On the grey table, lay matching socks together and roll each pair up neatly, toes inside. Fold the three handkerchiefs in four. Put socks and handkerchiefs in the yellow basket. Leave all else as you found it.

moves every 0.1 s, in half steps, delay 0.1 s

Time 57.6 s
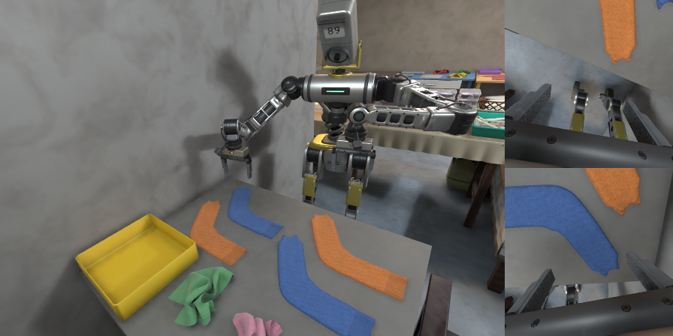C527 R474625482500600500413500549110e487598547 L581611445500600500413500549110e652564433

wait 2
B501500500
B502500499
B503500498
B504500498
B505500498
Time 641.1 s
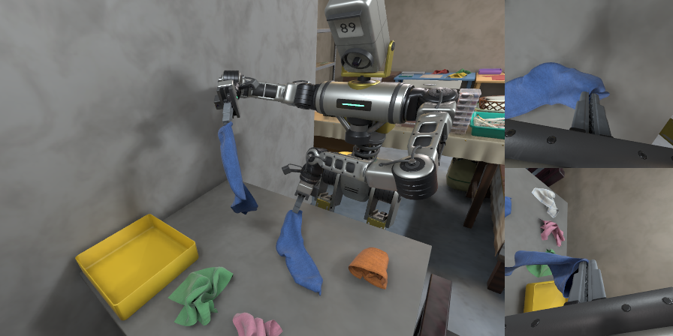C527 R478548419495542409489410459002e485543538 L528638430465594497534516593003e590577374

L514528542523516494500
L510532525523514494500
L500538502523510492500
L491542485523508490500
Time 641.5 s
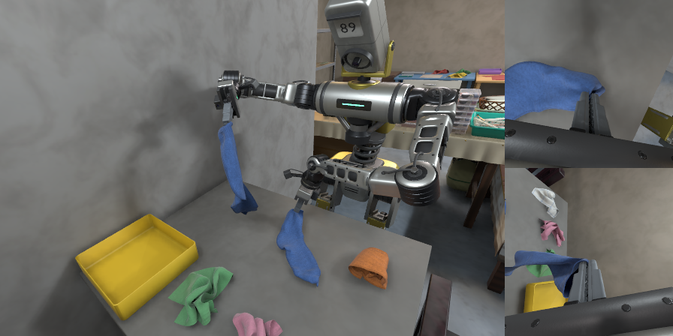C527 R478548419495542409489410459002e485543538 L531644438469594514543501590003e593582374

L488534479517506492500
L492522481511502493500e502498498
L495510489
hold
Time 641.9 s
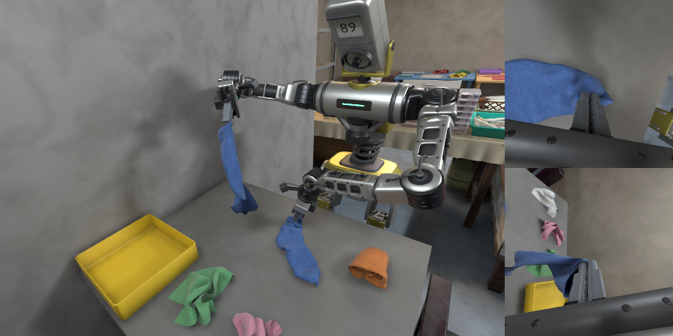C527 R478548419495542409489410459002e485543538 L529651434476593527546486587003e596584373

hold
hold
L500500500500502500540
L500500500500502500540
L500500500500500500540
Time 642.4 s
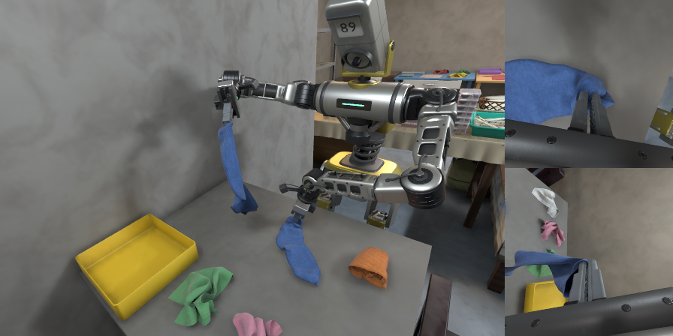C527 R478548419495542409489410459002e485543539 L529651434476593527547486587021e596584373

L500500500500498500521
hold
L500500500500500500500
hold
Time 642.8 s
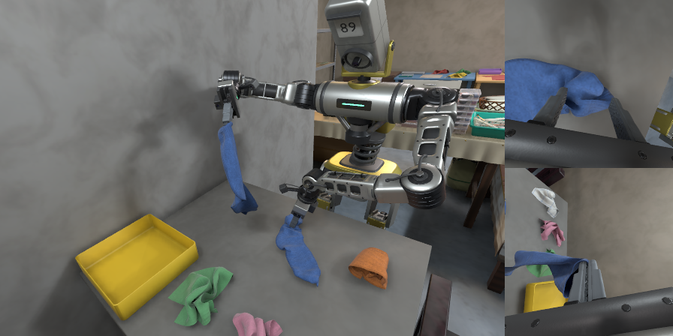C527 R478548419495542409489410459002e485543539 L529651434476593527547486587064e596584373

hold
L500490500
L502476500
L502456496
L505442494
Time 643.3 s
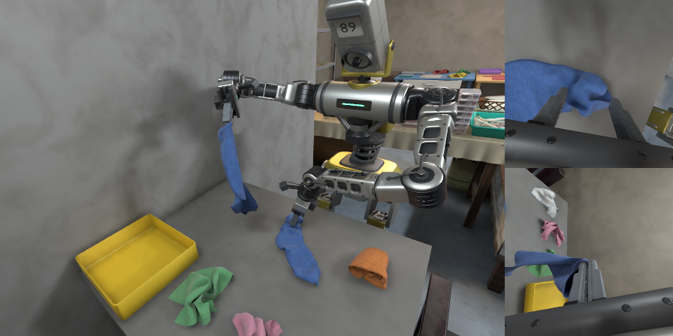C527 R478548419495542409489410459002e485543539 L529648434476593527547486587064e596583373

L509444491500498504500
L511456487501498510500
L516464483501498514500
L520466476503496514500
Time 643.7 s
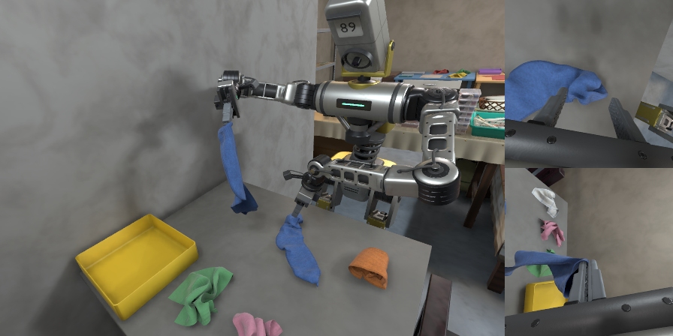C527 R478548419495542409489410459002e485543539 L531637431471592527546488588064e599578368

L525468468502496516500
L530472461500496516500
L537476455500494516500
L539478450502494516500
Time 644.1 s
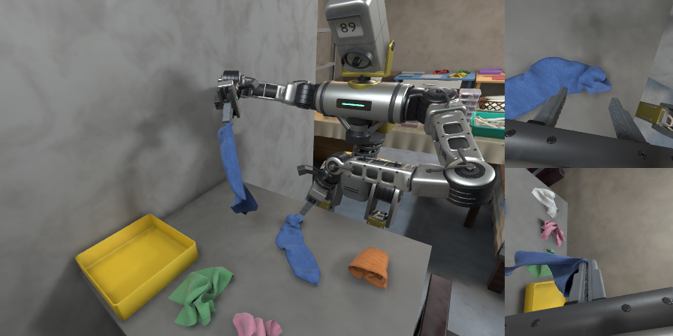C527 R478548419495542409489410459002e485543539 L536631425461588527545493589064e611576362

L544482444502496516500e599480478
L548484438502496516500e606476484
L553488431500496516500e615474493
L553494431500496516500e614474503
